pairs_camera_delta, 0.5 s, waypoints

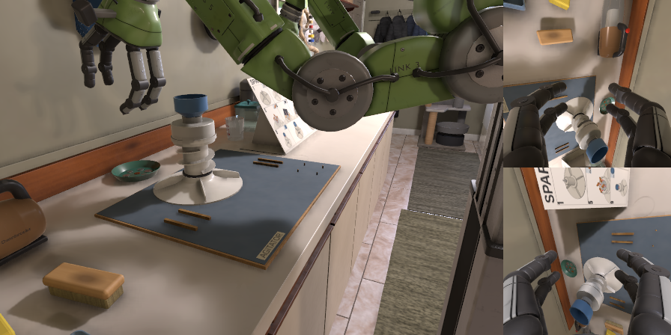R 46 -308 995, -39 76 52, 76 59 -28, 89, tips 19 -52 147, 18 52 147, -18 53 147, -18 -53 147. L -216 -123 524, -39 76 52, -80 -56 22, 62, tips 19 39 146, 18 -39 146, -18 -39 146, -18 39 147. Base. Camera 1299, -3 -93 -36

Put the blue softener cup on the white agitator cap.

R: position x=+7 y=-4 z=+7 rotation rx=+1.8 ry=-3.2 rz=-2.5 grip=+1 thumb thumb_x=+0 thumb_y=-1 thumb_z=+0 index index_x=+0 index_y=+0 index_z=+0 middle middle_x=+0 middle_y=+1 middle_z=+0 ring ring_x=+0 ring_y=+0 ring_z=+0 | L: position x=-1 y=+0 z=+0 thumb thumb_x=+0 thumb_y=+0 thumb_z=+0 index index_x=+0 index_y=-1 index_z=+0 ring ring_x=+0 ring_y=+0 ring_z=+0 | base forward=+0 left=+0 turn_left=+0.0
